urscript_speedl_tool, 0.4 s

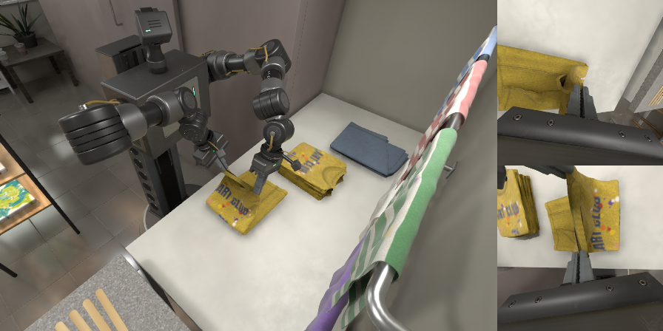R -61 654 624, 36 93 10, -55 30 -78, 3. L 57 663 538, -24 93 -29, -59 -37 -72, 3. Base. Camera 1649, 3 72 70, 100 -4 0

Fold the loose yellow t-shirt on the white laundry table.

speedl(in_tool([-0.002, 0.017, -0.007, -0.01, 0.02, 0.04]), a=5) # right
rq_move(255) # right
speedl(in_tool([-0.003, 0.025, 0.010, 0.00, -0.01, 0.05]), a=5) # left
rq_move(255) # left
set_base([0.000, 0.000, 0.024])
